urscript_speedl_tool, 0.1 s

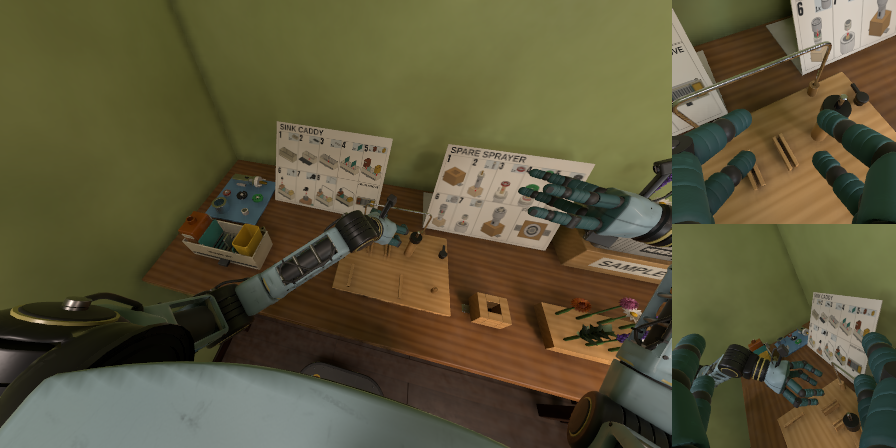R 347 276 274, -84 7 54, 52 41 75, 112, tips 19 -66 131, 19 66 131, -19 66 131, -19 -66 131. L 155 522 379, 52 66 54, 73 -2 -68, 47, tips 19 32 131, 19 -32 131, -19 -31 131, -19 31 131. Base. Camera 696, 0 80 60, 100 0 0

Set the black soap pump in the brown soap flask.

speedl(in_tool([0.000, 0.000, 0.000, 0.00, 0.00, 0.00]), a=5) # right
rq_move(0) # right
set_thumb([0.000, 0.000, 0.000]) # right
set_index([0.000, 0.000, 0.000]) # right
set_middle([0.000, 0.000, 0.000]) # right
set_ring([0.000, 0.000, 0.000]) # right
speedl(in_tool([0.065, 0.124, 0.096, -0.14, 0.21, 0.12]), a=5) # left
rq_move(147) # left
set_thumb([0.000, 0.000, 0.000]) # left
set_index([0.000, 0.000, 0.000]) # left
set_middle([0.000, 0.000, 0.000]) # left
set_ring([0.000, 0.000, 0.000]) # left
set_base([0.000, 0.000, 0.00])
